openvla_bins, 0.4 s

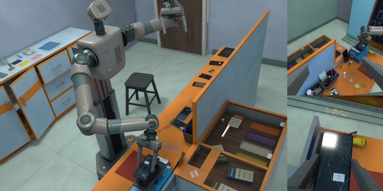R 12 388 1440, -12 96 24, -85 -23 48, 78. L 199 -399 1651, 17 94 -29, -97 12 -19, 128. Camera 2140, -12 -80 -58

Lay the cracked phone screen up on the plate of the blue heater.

138 144 130 129 131 130 136 128 128 128 128 128 128 255
